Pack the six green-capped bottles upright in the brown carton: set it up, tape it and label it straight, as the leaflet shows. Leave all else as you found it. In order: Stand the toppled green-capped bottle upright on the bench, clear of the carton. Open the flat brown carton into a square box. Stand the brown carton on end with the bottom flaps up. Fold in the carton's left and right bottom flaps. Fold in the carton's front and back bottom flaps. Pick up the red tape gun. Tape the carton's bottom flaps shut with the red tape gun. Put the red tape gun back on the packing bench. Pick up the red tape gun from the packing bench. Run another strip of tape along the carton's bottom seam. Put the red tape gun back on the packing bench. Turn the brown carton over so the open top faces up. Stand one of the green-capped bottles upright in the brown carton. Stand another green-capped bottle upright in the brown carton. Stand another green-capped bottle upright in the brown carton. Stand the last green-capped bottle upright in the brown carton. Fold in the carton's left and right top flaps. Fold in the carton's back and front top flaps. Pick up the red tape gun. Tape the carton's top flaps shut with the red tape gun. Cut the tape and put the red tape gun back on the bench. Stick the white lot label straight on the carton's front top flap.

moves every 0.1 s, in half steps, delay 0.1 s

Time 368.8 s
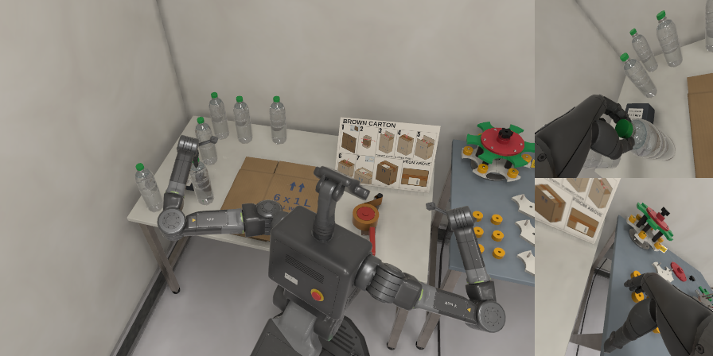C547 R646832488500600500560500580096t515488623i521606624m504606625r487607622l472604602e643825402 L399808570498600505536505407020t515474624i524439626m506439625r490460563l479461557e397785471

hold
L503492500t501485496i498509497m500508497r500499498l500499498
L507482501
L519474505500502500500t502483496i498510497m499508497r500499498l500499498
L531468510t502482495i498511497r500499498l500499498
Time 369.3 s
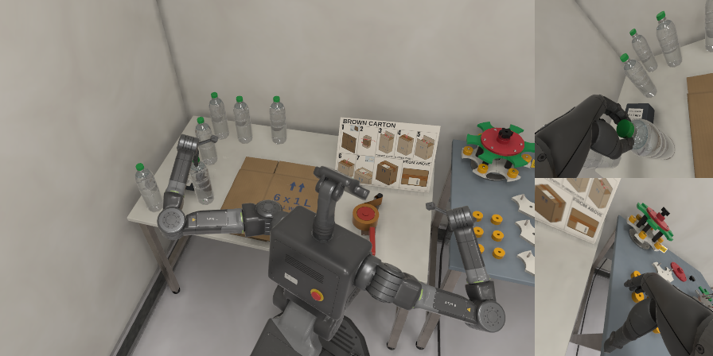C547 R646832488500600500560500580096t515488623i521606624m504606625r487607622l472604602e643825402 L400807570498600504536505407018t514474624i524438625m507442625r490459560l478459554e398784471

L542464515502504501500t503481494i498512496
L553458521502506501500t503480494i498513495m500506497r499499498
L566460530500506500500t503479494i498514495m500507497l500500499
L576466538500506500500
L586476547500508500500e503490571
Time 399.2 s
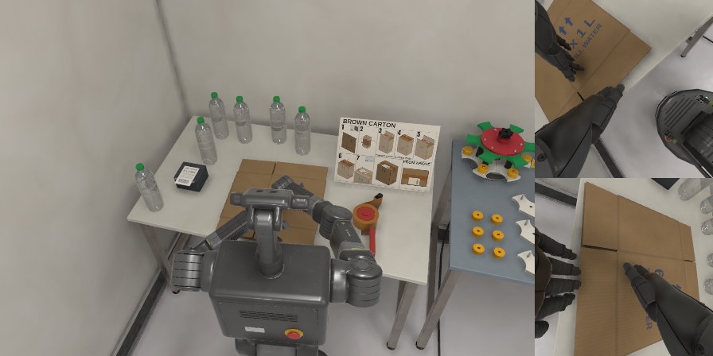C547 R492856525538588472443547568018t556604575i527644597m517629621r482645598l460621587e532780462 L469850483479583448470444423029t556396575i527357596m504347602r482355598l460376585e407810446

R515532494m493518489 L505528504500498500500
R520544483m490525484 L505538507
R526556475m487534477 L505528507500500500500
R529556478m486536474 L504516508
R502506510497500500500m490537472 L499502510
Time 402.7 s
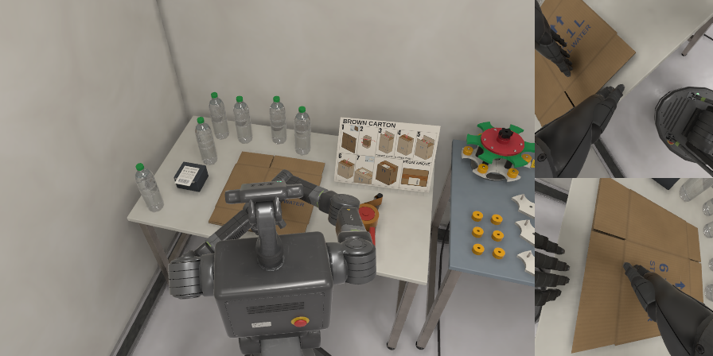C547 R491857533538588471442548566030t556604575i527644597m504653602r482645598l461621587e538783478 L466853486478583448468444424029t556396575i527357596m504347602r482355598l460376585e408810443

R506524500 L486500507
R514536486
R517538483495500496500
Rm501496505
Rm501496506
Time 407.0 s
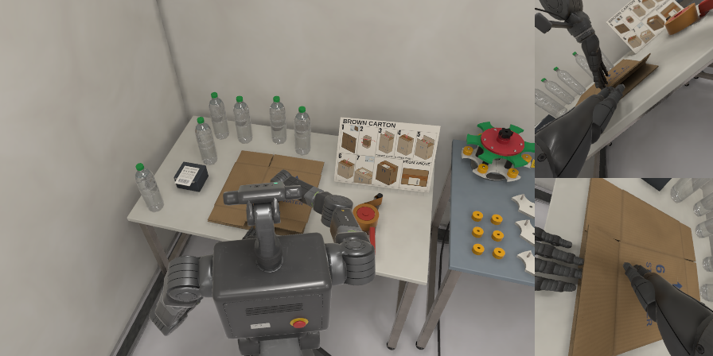C547 R489860537535590475442542570030t556604575i527644597m504654601r482645598l460622587e536784477 L463873499516595528462532413029t556396575i527357596m504346602r482354596l460376585e396820406

L504514532497500500500m500497493r500501500
Rm505479518 L497512531m500495489
L489510532497500500500m499495490
L479510534496500502500m499494488r500500501
L473508535495500503500m498494491r500501501
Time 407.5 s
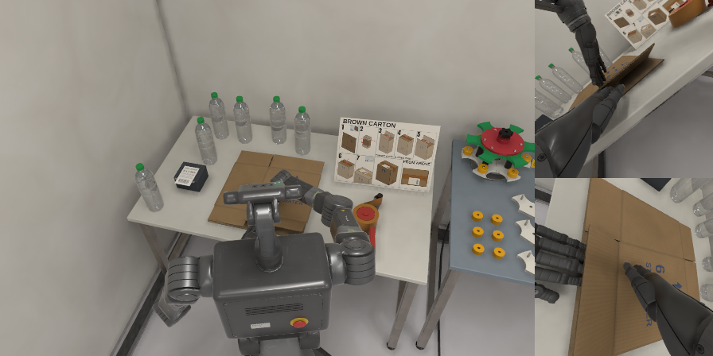C547 R489860537535591475442541570030t556604575i527644597m504654601r482645598l460622587e536784477 L462877506515595526462530412030t556396575i527357596m506346599r482354596l460376585e398820414

Rm504479518 L476502529489500501500m497495492
L479496524483500499500r500501501
L486490517473500498500m497496496e468458562
L489486509470502498500m497497497
L492490506477502499500m497498499
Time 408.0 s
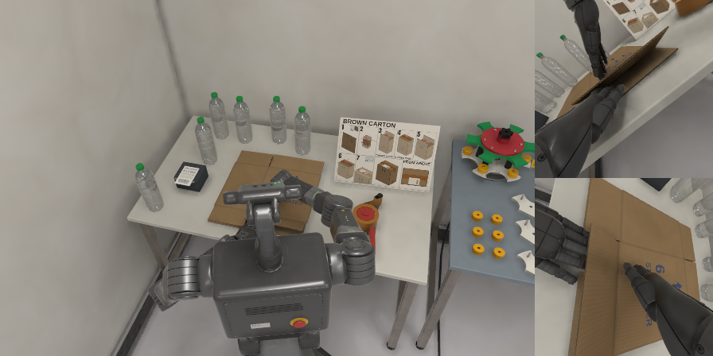C547 R489860537535590475442541570030t556604575i527644597m504654601r482645598l460622587e536784477 L457878511515598513461518410031t556396575i527357596m505343594r483353595l460376585e392813425

Rm504478519 Lr498503503
Lm498499500r497504504
Lr497504505
Lm499499500r496503504
Lr496504505
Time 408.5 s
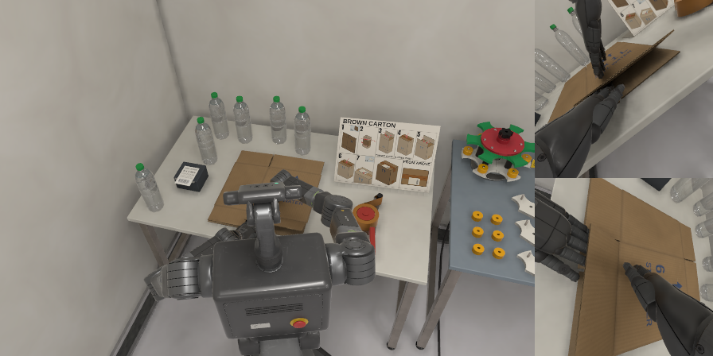C547 R489860537535590475442541570030t556604575i527644597m504654601r482645598l460622586e536784477 L456877511516599506459512409031t556396575i527357596m503343596r484353595l460376585e390809430

Rl500501498 Lm500499500r496505506
Rl499502497 Lm501503503r495505505
Rm505477519 Lm501503504r495505505
R511510493l499502497 L499504502494498500500m501504504r495505505
R499480510 L497506500m501505505
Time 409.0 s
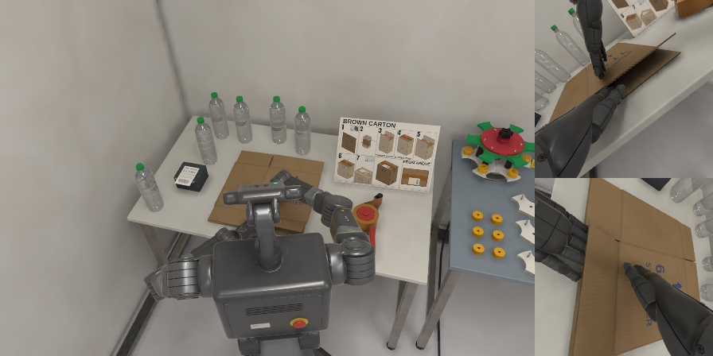C547 R489860537535590475442541570030t556604575i527644597m504654601r482645598l460622587e536784477 L456876511516599506459512410030t556396575i526358598m503344600r484355597l460376585e390809430

R496460507483502489500e452460514 Lr495504505
R499454483490504494500m501481513 L495508496490498502500i501498498m502505505r495504504
R504454464498504499500m499497502 Lm502501500
R507462445505506504500m496514490 L495508490487500502500m502505504r495503503
R507472427506510508500m496520486 L496510489485500503500i500499499m501501499
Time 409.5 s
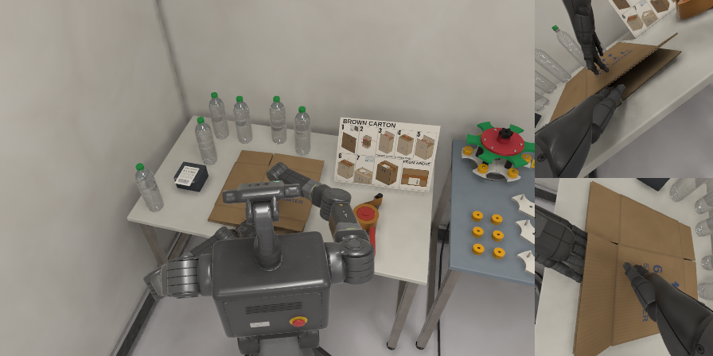C547 R488851535537588470445547569018t556604575i527644597m509629621r482645598l460621587e538779479 L456876512517598506460513409029t556396575i527357597m504347602r482356598l460376585e389809430

R505480413509512511500m497516487 L495510488482500503500m502501499r496503503
R504482402511512512500m499509491e590516474 L493512486482500503500m502502499
R507486396514512514500m499506493e585516467 L492512488482502503500m502502500r497504504
R508500397516514516500 L492512488482500503500r497506506
R510518404520516517500 L493512489485500503500i500500501m500503503r497507508
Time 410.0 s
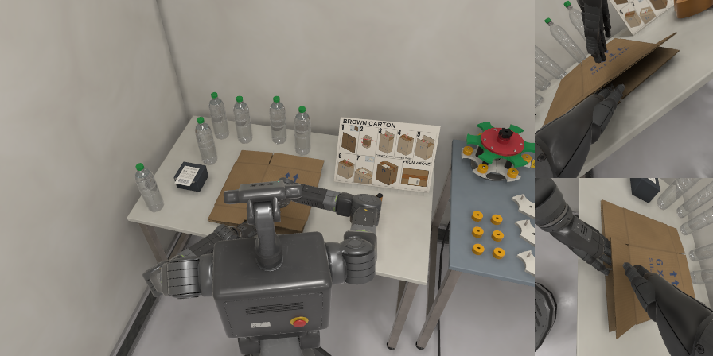C547 R489845513525594477449533579029t556604575i527644597m505651604r482645598l460621587e562783474 L456875511517599499458506409031t556396575i527356596m505344597r481352593l460376585e388807433

R513538414521516518500 L495514490485500503500m500504505
R513552422524516518500 L495514490m500505506r498508509
R516564425526518519500 Li499500500m500505507r498509510
R515568429527516520500 Lm500506507r498510511
R512570445530514520500e526552423 Lm499506508r498512513
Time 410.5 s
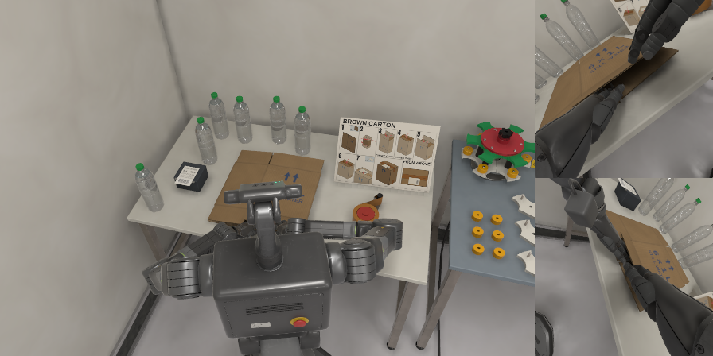C547 R492856491507600495458507591030t556604575i527644597m504653602r482645598l460621587e577796457 L456875511517598496458504409031t556396575i527356597m505343596r481351592l460376585e388806434

R507572467531512516500 Li500500499m499506508r499512513
R499568504528506513500 Li501500500m499506509r499513514
R492558538524502509500 Lm499507508r499511512
R491538560516500506500 Lm499506508r499512512
R493516564e479498522 Li500501501m499507509r499512513
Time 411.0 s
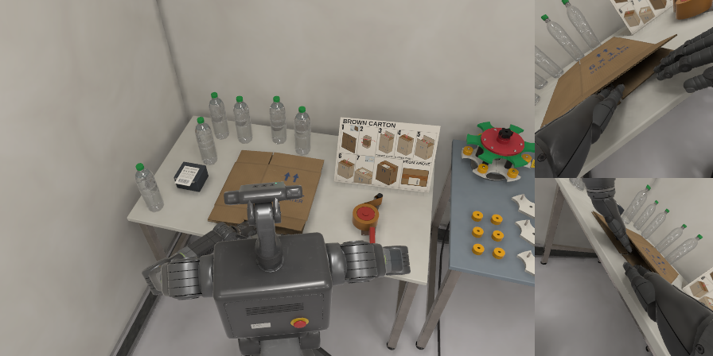C547 R493874487493598520467478592030t556604575i527644597m504653602r482645598l460621587e579807442 L456875511518598497458504409031t556396575i527356596m505344599r481353594l460376585e388806434

R496504567e481490531 Li499500500r499513513
R496498564e481490531 Lm499508509r499513513
R492482553e487488528 Li500500499m499507508r500513513
R489460541e494482529 Li500501500r500513513
R484438531
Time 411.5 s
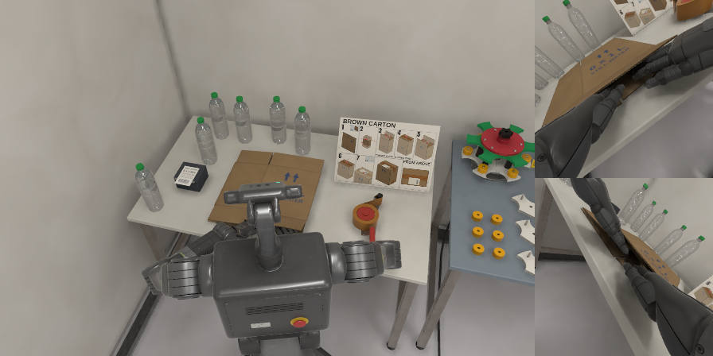C547 R491876503492597523467476591030t556604575i527644597m504653602r483644598l460621587e574806448 L456874511518598497458505409030t556396575i526356597m505345601r482355597l460376585e388806434

R479426524
R470422520 Lm498506506
R462422517
R456426515e473482538 Lr501513512
R452432517r500502497e466482540 Lm499508508
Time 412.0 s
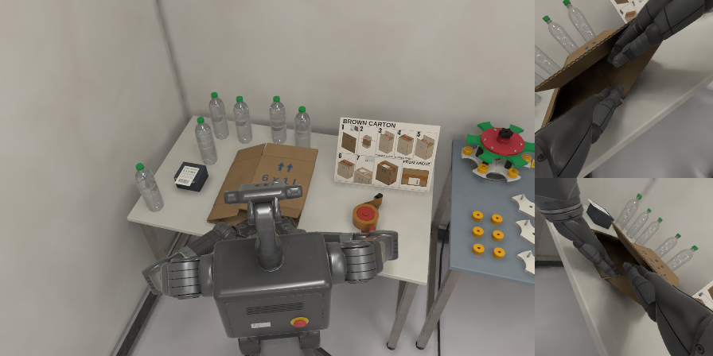C547 R485859508491597523467476591030t556604575i527644597m504653602r482643600l460621587e572802455 L456874511518598497458505409030t556396575i527357596m504346601r481355597l460376585e388806434

R445436519e458484538 Lm499509509
R441440521r500503496e449486536 Lr501513512
R435448521r500505494e442488535 L494524482
R432456521r500505494e436490532 Lr501512512
R431462523r500505493e433490530
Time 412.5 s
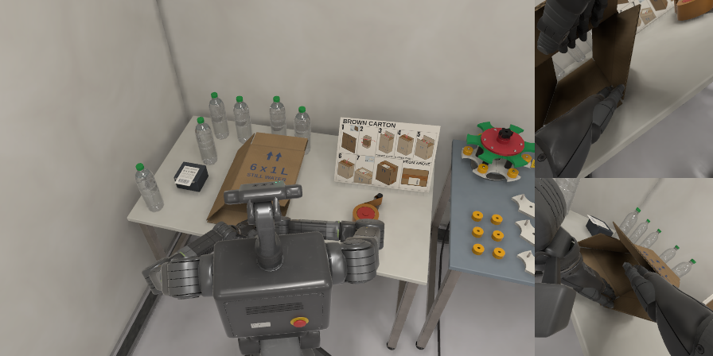C547 R471845512491597523468476591030t556604575i527644597m504653602r482642600l460621587e561798464 L456874512518598497458505409029t556396575i527357596m504347602r482356598l460376585e388806434

R430466524r500505494e430488524 Lr502512512
R432474521e432490519 Lm499508508
R445482516r501504495e444492513 Lm499508508r501511511
R493494489e496502499
R546502461e551510486 Lr501511510
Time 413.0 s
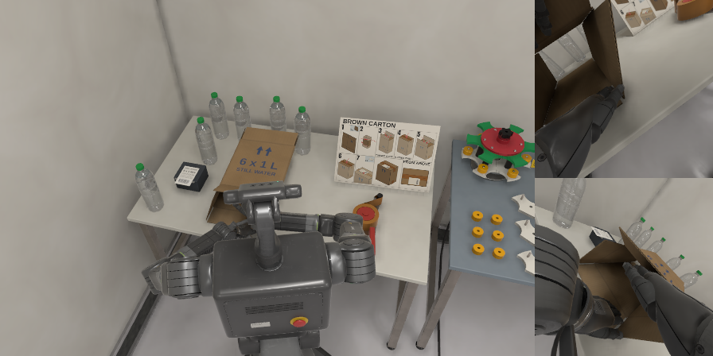C547 R454840517492597522468476592030t556604575i527644597m504653602r482646596l460621587e544797469 L455874512518598497458505409029t555396574i527357596m505347602r482355598l460376585e388806434

R573510436e576518472 Lr501512511
R570512420r499503497e572520464
R556514406e559524461 Lm498508509
R541516401e543524461
R522510430r499503496 Lm498508509r501511510
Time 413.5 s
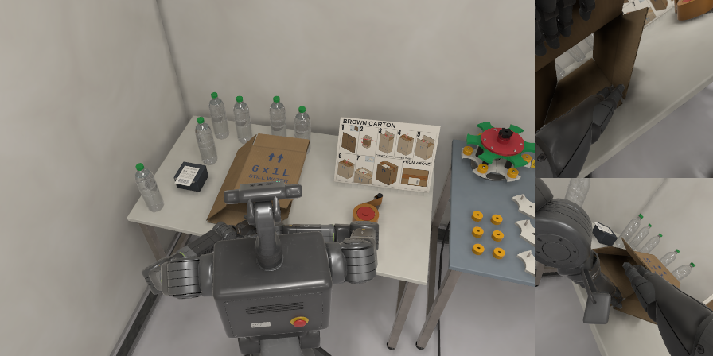C547 R468843501491597523467476591030t556604575i527644597m504653602r483646596l460622587e560801462 L456874512518598497458505409029t556396575i527357596m505347602r483356598l460376585e388806434

Rr499502497
R503502497r500499501 Lm498508508
Lm498507508
R504500495r500497504 L496522483
R519498471497508500500 L497510485492498504500
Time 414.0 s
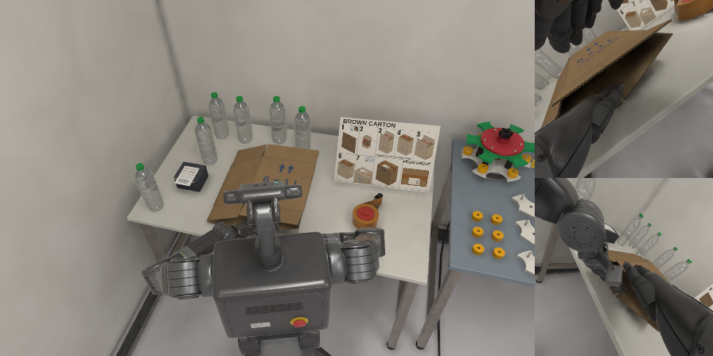C547 R471845492492597523467475591030t556604575i527644597m504653602r482647594l460622587e563803458 L456874512518598497458505409029t556396575i527357596m505346602r482356598l460376585e388806434

R541494445494516500500 L500494487497496503500m498511510
R547490441492520504500 L498486477499494502500m498507506r500510509
R543484452491520511500e530508473 L494482464497492497500r500507506
R533480467489520519500 L488484446496490492500m499498498
R527476481488520527500 L484484432496490489500m501494494r500493494
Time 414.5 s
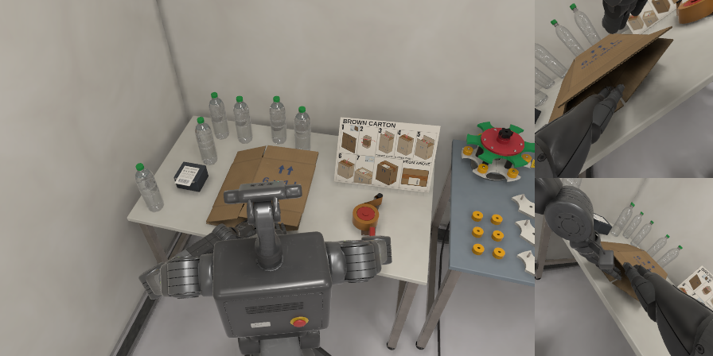C547 R479843481491598519480479596030t556604575i527644597m504653602r482645598l460622587e568806452 L455871508519598500462507408025t556396575i527357596m503355610r483367608l460376585e385807429

R522476487488520529500 L482486428495490488500m502493493r500491492
R519476493488520529500 L482482435495488488500r500491492
R516474503490522531500 L482476450494488485500m501497497r499494494
R512472513491522532500 L482468469491488482500
R508474522493522530500e517496489 L480458486490488481500
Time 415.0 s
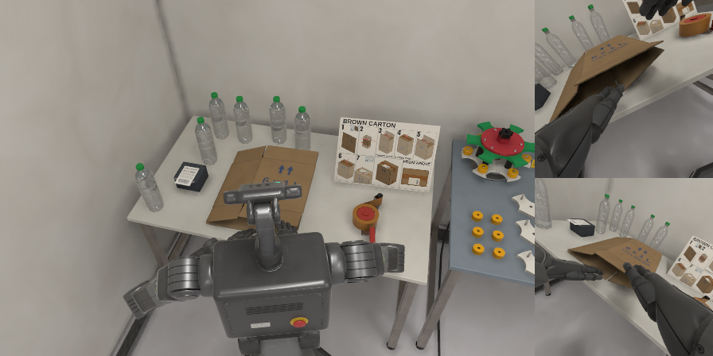C547 R484836478468594513503487599030t556604575i527644597m504653602r482645598l460622587e577807444 L451866491530595499473508404029t556396575i527357596m504347602r483357600l460376585e376807413

R503474531493522530500e510496495 L480452499488488480500r500499499
R502472535493524530500e505500494 L479450506488488480500
R503472534494524529500e502502491 L479448509488488480500
R503472534495524530500 L479448509488490480500
R501474533495524530500 L479448509488490480500
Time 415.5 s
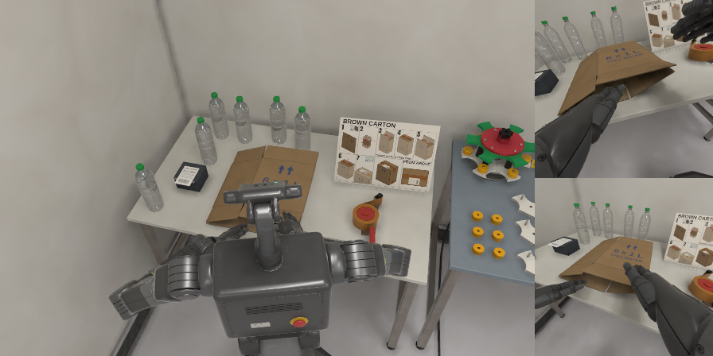C547 R484829486446583516526499597030t556604575i527644597m504653602r482645598l460622587e580806442 L446853490547588495485503401029t556396575i527357596m504346602r482355597l460376585e368800410

R501474533494524529500 L481450510488488480500
R503472534494524529500 L481448516488486480500e476468503
R503474534495524530500 L484450526487484478500
R504476532497524529500 L485452537485482477500
R506476534497524526500e487510497 L486452551484480476500
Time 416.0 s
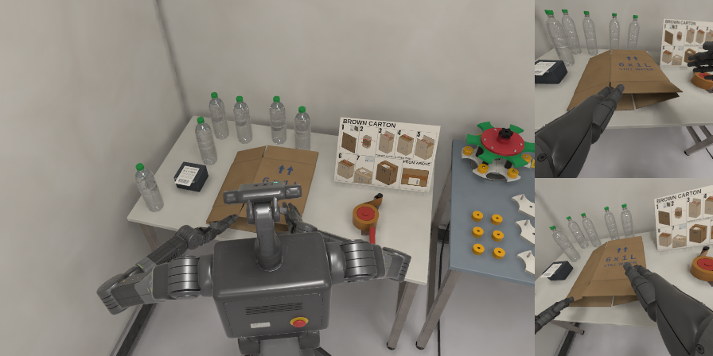C547 R484821495430567525545513588030t556604575i527644597m504653602r482645598l460622587e579809439 L442840494564577493496494400029t556396575i527357596m504347602r482355597l460376585e362792411

R507476535498526524500e484510500 L485452561482478475500
R507478535498526524500 L489452566482478475500
R509478533498524524500 L490452568482476475500
R509478533498524521500 L489452566482476475500
R507478532498524521500 L490454565482476475500
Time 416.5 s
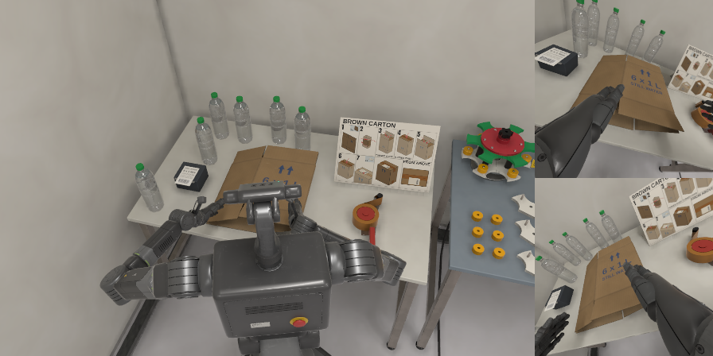C547 R485815504424551540559528576030t556604575i527644597m504653602r482645598l460622587e574812438 L438826510581558497513477403029t556396575i527357596m504347602r482355597l460376585e364791419

R506478534498524524500 L490452565484476476500
R507478535498526524500 L490452565484476476500
R507476532499526523500e468512504 L490452565482476475500
R505478531498524521500e468508507 L490456562484478476500
R505484519500516516500e478506505 L495470540489486485500
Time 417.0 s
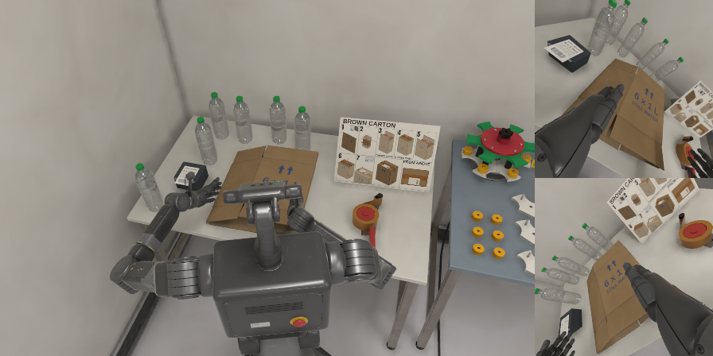C547 R486809514426536556567543561030t556604575i527644597m504653602r482645598l460622587e566816438 L436814528592538508525458413029t556396575i527357596m504347602r482355597l460376585e369792428

R502494507 L500486516497494495500
hold
hold
R503498497
hold
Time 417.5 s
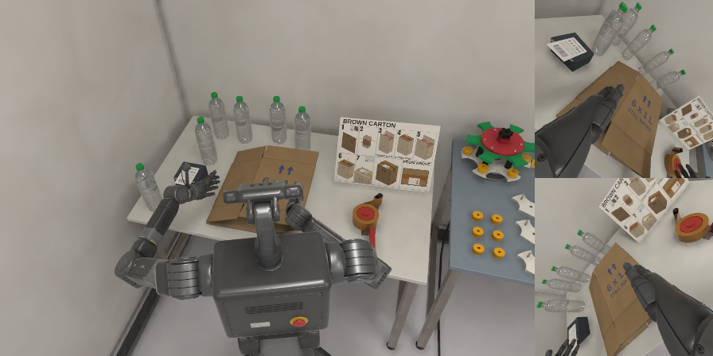C547 R487807517428531561568548556030t556604575i527644597m504653602r482645598l460622587e563817439 L435809533594532512527452417029t556396575i527357596m504347602r482355597l460376585e371792432

L503498497
R503496497 L504498493
hold
hold
hold
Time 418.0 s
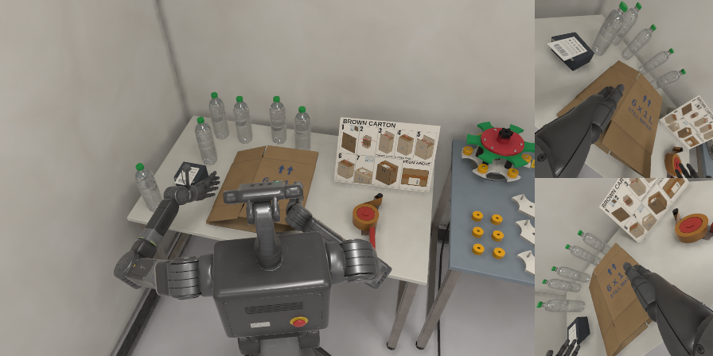C547 R487807517428531561568548556030t556604575i527644597m504653602r482645598l460622587e564817439 L435810532594532512527452417029t556396575i527357596m504347602r482355597l460376585e370792431

hold
B502506493
B505516480
B508527466
B511537454
B515545444
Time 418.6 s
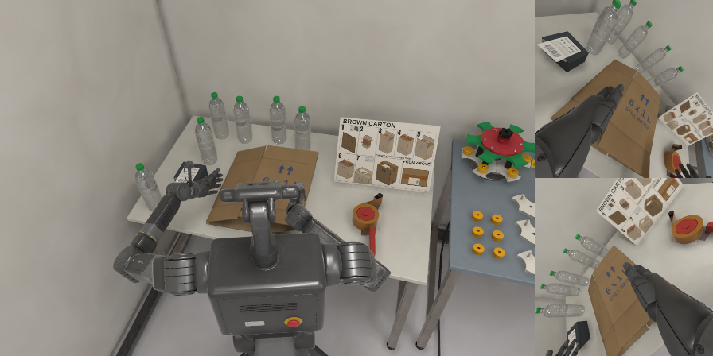C547 R489807518431531565571548552030t556604575i527644597m504653602r482645598l460622587e559817436 L438809536594532507523452415029t556396575i527357596m504347602r482355597l460376585e366792439

B517551436
B519555430
B520557427
B520555429
B518553432
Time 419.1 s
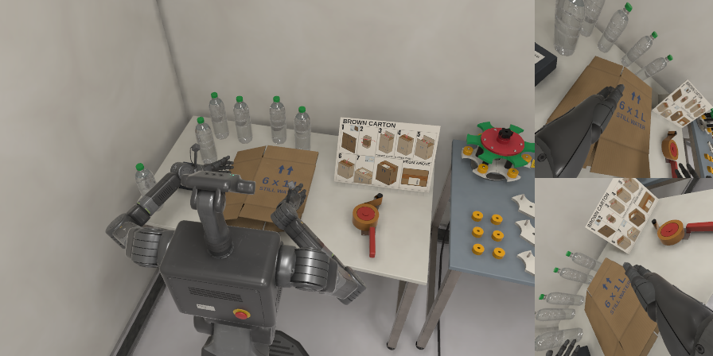C547 R488806522449531580581548533030t556604575i527644597m504653602r482645598l460622587e539817425 L443809553594532484501452412029t556396575i527357596m504347602r482355597l460376585e352792475

B516549438
B514542446
B511533458
B507523470
B504513484
